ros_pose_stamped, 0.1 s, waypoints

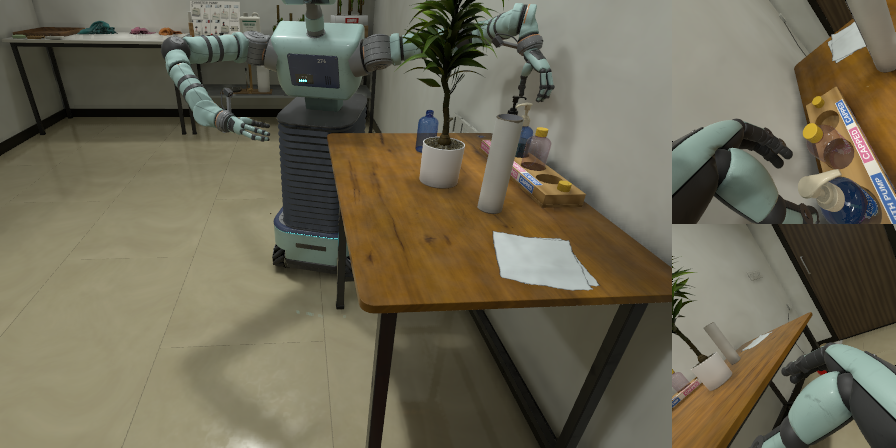R 607 -24 804, -33 92 -21, 94 34 0, 80, tips 13 -7 104, 18 84 106, 4 86 105. L 487 694 931, 0 0 -100, -77 -63 0, 50, tips 12 -8 105, 20 -70 106, 5 -70 106. Base. Camera 1736 426 1180, -85 -18 -49, -22 98 2
right_pose: {position: {x: 0.6073, y: -0.0241, z: 0.8044}, orientation: {x: -0.448, y: -0.636, z: -0.360, w: 0.515}}
right_gripper: {position: 0.0795}
right_thumb: {thumb_x: 0.0130, thumb_y: -0.0071, thumb_z: 0.1042}
right_index: {index_x: 0.0177, index_y: 0.0844, index_z: 0.1058}
right_middle: {middle_x: 0.0037, middle_y: 0.0857, middle_z: 0.1052}
left_pose: {position: {x: 0.4869, y: 0.6944, z: 0.9310}, orientation: {x: 0.904, y: -0.428, z: 0.001, w: 0.002}}
left_gripper: {position: 0.0496}
left_thumb: {thumb_x: 0.0122, thumb_y: -0.0080, thumb_z: 0.1046}
left_index: {index_x: 0.0203, index_y: -0.0700, index_z: 0.1055}
left_middle: {middle_x: 0.0054, middle_y: -0.0705, middle_z: 0.1056}
base: {forward: 0.0000, left: 0.0000, turn_left: 0.000}

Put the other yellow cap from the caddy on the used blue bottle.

right_pose: {position: {x: 0.6075, y: -0.0239, z: 0.8046}, orientation: {x: -0.445, y: -0.638, z: -0.359, w: 0.515}}
right_thumb: {thumb_x: 0.0130, thumb_y: -0.0074, thumb_z: 0.1041}
right_index: {index_x: 0.0177, index_y: 0.0864, index_z: 0.1053}
right_middle: {middle_x: 0.0036, middle_y: 0.0858, middle_z: 0.1052}
left_pose: {position: {x: 0.4869, y: 0.6944, z: 0.9350}, orientation: {x: 0.904, y: -0.427, z: 0.000, w: 0.001}}
left_gripper: {position: 0.0503}
left_thumb: {thumb_x: 0.0125, thumb_y: -0.0080, thumb_z: 0.1046}
left_index: {index_x: 0.0202, index_y: -0.0702, index_z: 0.1055}
left_middle: {middle_x: 0.0049, middle_y: -0.0715, middle_z: 0.1055}
